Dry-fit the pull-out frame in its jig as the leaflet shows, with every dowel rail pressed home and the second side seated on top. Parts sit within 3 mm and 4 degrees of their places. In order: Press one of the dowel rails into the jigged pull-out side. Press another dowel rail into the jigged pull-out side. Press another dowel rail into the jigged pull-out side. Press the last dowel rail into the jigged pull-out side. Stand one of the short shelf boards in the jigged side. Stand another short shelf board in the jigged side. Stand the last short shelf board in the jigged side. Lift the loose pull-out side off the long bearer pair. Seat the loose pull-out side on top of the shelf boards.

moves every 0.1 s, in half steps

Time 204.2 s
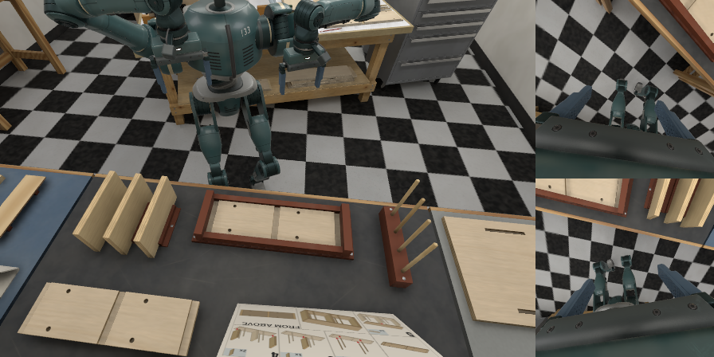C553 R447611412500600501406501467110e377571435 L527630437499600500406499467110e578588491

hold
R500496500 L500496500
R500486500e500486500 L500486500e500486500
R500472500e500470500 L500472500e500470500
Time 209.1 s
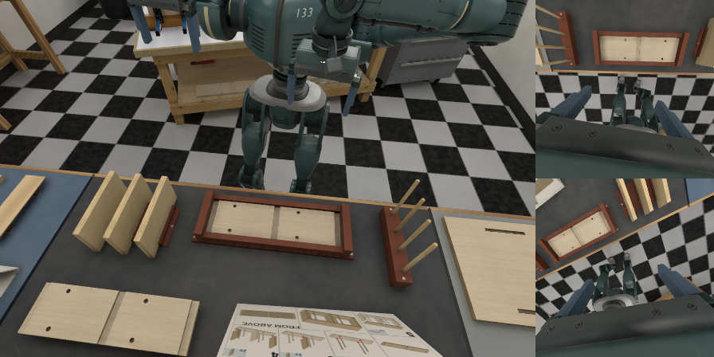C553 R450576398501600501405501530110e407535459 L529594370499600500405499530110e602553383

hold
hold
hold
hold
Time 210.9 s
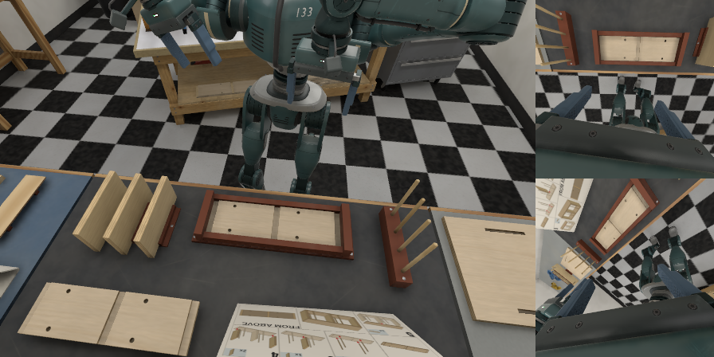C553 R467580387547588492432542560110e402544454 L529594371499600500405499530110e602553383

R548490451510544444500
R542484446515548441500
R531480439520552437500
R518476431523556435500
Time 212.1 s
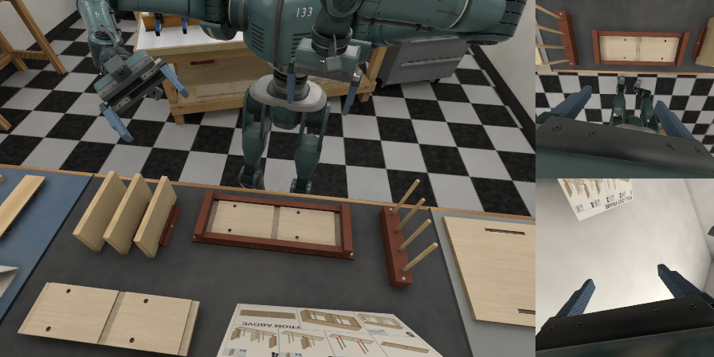C553 R452577337557506418575457550110e390572452 L529594371499600500405499530110e602553383

R347594451546578415500
R347608468546580412500e490548510
R376600476544572406500e500534493
R428572474537560407500e507526477
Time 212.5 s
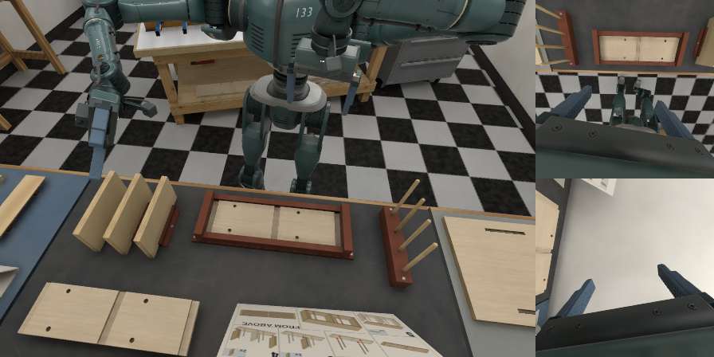C553 R420598328511516402537408489110e388582453 L529594371499600500405499530110e602553383

R472556473534548409500e513522465
R496554478533542412500e517520459
R509556486533540412500e517520462
R517550489534544409500e521520459
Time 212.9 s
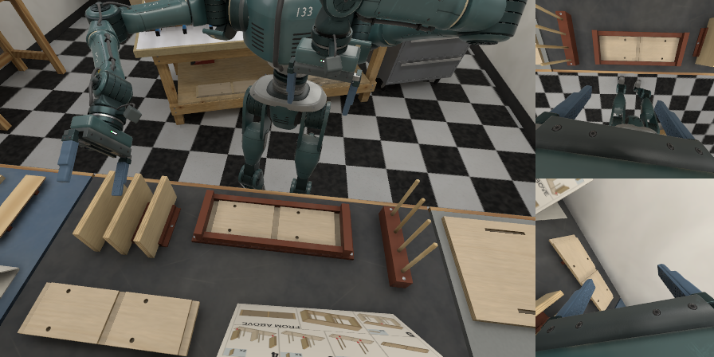C553 R418611324498540408463415463110e392587445 L529594371499600500405499530110e602553383

R518530487535552403500e526514452
R522510489537560399500e531516451
R530504497539560403500e534516449
R531512511542556413500e530512460
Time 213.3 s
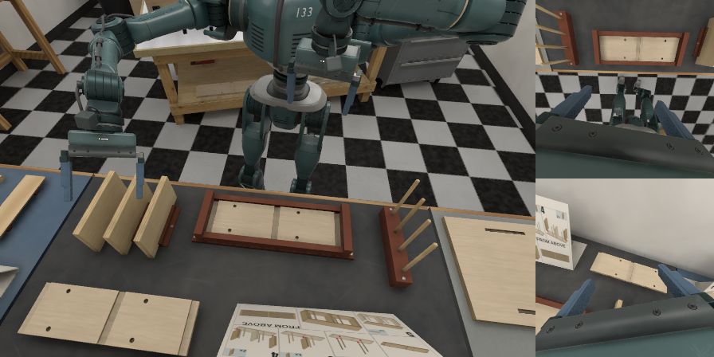C553 R423615322503565424405478477110e398590434 L529594371499600500405499530110e602553383

R507532532545552433500e519514475
R470552553547544459500e506522495
R440568570547538482500e494518509
R431568580546532495500e491518514
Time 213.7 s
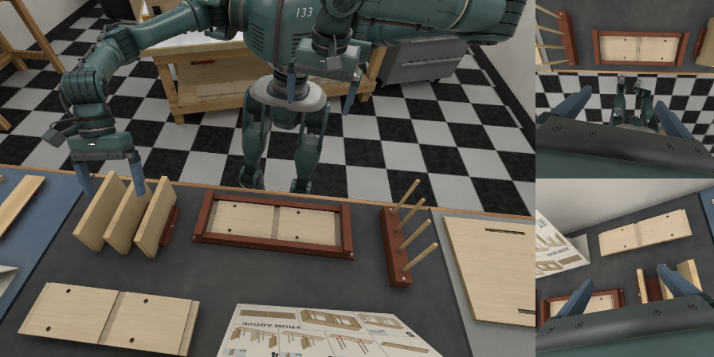C553 R418626332508586450402515511110e400594432 L529594371499600500405499530110e602553383

R433558581543528497500e491516514
R444550578539526498500e491512512
R450540573536524501500e492510513
R458532567533522500500e494510512
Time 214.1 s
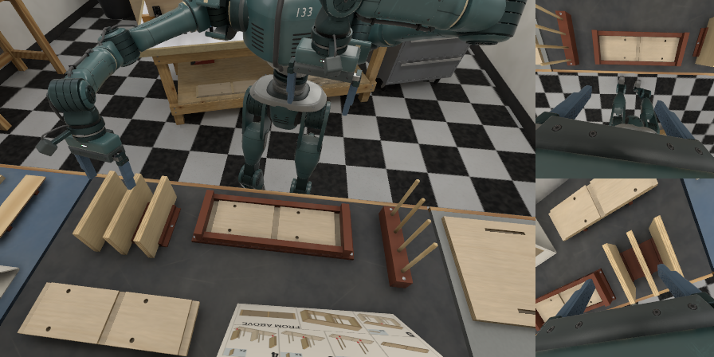C553 R405637350502597477407510535110e398598436 L529594371499600500405499530110e602553383

R466524558527518499500e494508509
R473520551523516500500e494504509
R479514541518512501500e496504508
R484510532516510501500e500506503
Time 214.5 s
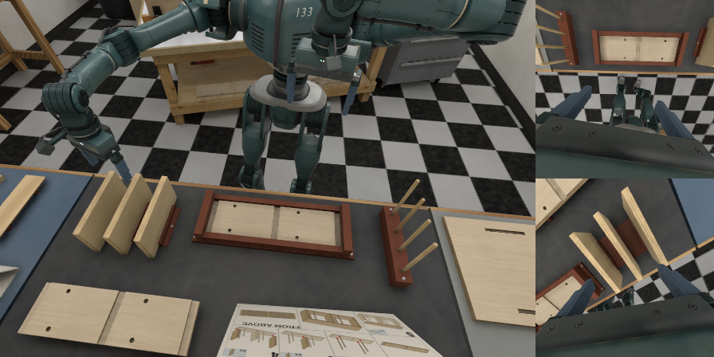C553 R399642361501600495412503547110e397599438 L529594371499600500405499530110e602553383

R490506523510506500500
R494504512506502501500
R496502505503502500500
R500500500
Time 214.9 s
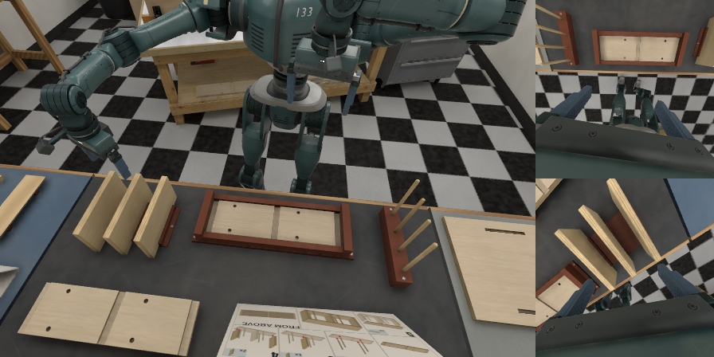C553 R397643364500600500413500550110e396599439 L529594371499600500405499530110e602553383

hold
hold
L508504494500498500460
L518510484500496500460
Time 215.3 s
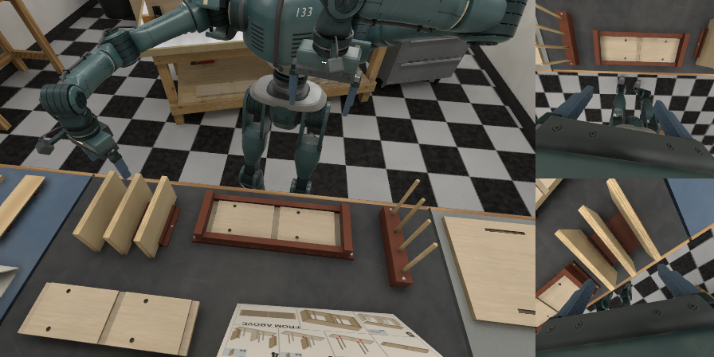C553 R397643364500600500413500550110e397599439 L530595370499600500404499529101e602553383

L534520469500490500460
L549528455500486500460
L560534444500484500460
L569538435500482500460
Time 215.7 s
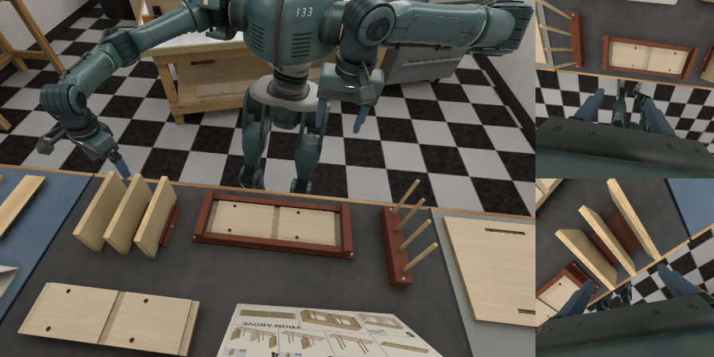C553 R398643364500600500413500550110e397599439 L541601359499600500402499519065e610559385

L572540433500480500465e539528515
L572542433499480498469
L570542434499480498500
L572544436500480500500
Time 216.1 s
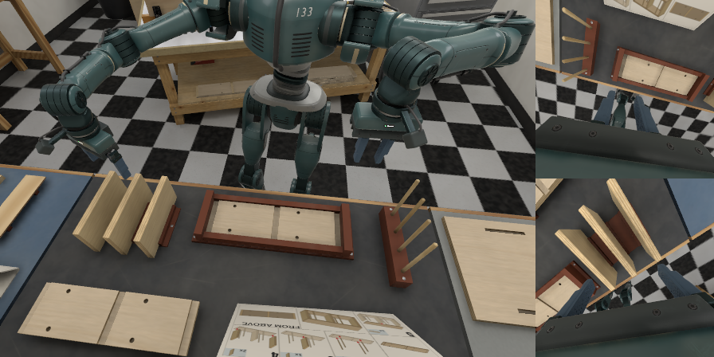C553 R397643364500600500413500550110e397599439 L557611344499600500400499503030e617566387

L572544436500480500500
L572546436499480498500
L570546437497480500500
L571546438497480500500e506514501
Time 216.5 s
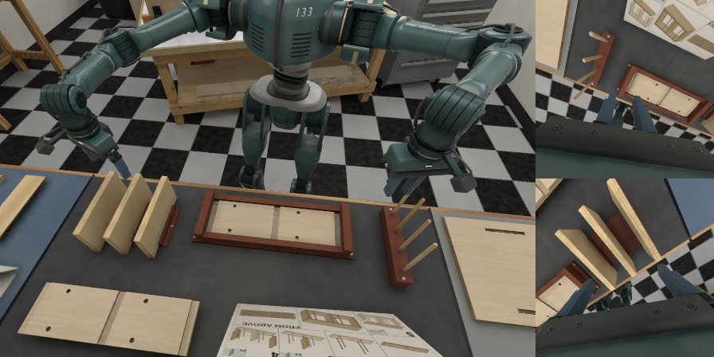C553 R397643364500600500413500550110e397599439 L574621330499600500401499488030e621572389

L573546437499480498500e498508497
L570544437500480500500
L566544438500480500500
L562544443497482500500
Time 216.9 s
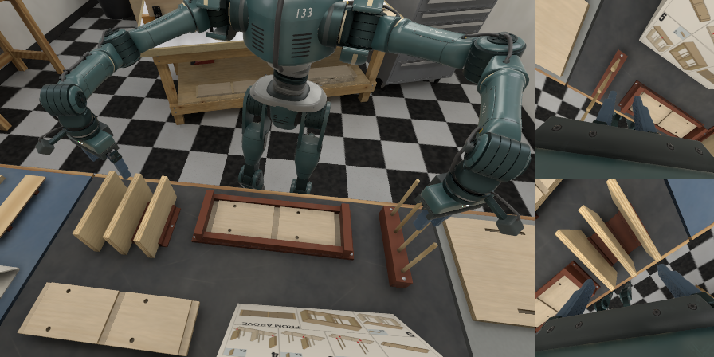C553 R398643364500600500413500550110e397600439 L589631317499600500404499472030e619575386

L550540454497486500500
L535532466499490498500
L517520479
L504512492
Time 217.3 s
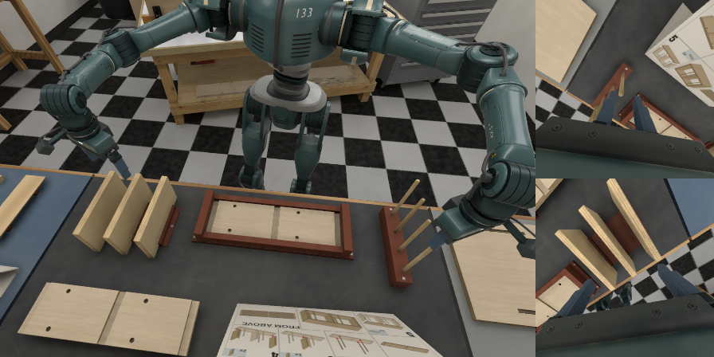C553 R397643364500600500413500550110e397600439 L596638311500600500406500467030e616578383

L500504497498500501500
hold
hold
hold
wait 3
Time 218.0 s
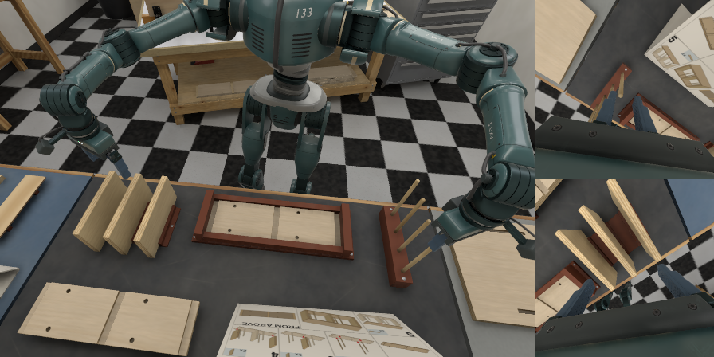C553 R398643364500600500413500550110e397600439 L596638311499600499406499466030e616578383

L501510502
L502526503
L504548505500498500500
L504566505
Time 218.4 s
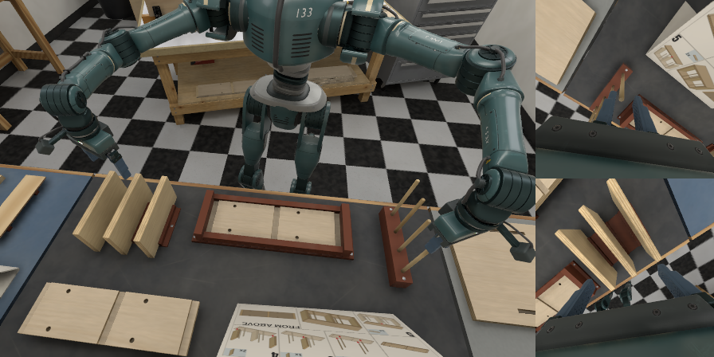C553 R398643364500600500413500550110e397600439 L597644311499600499406499466030e617580384

L503576508
L503576508
L502564503
L503546500
